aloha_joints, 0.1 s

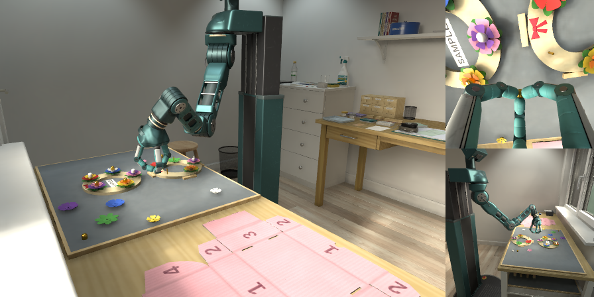R joints -48 37 88 -42 -109 -122, 454 315 58, 0 0 -100, -87 50 0, 8, tips 0 -12 136, 11 6 136, -10 6 136. Torso joints 583. Base. Camera 660 1282 416, -40 -87 -28, -91 42 0
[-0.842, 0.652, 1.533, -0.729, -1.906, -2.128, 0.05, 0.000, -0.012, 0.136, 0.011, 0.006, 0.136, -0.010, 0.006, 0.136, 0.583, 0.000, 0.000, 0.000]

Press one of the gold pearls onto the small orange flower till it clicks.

[-0.842, 0.647, 1.525, -0.727, -1.898, -2.119, 0.00, 0.000, -0.007, 0.133, 0.005, 0.003, 0.132, -0.004, 0.002, 0.131, 0.599, 0.000, 0.000, 0.000]
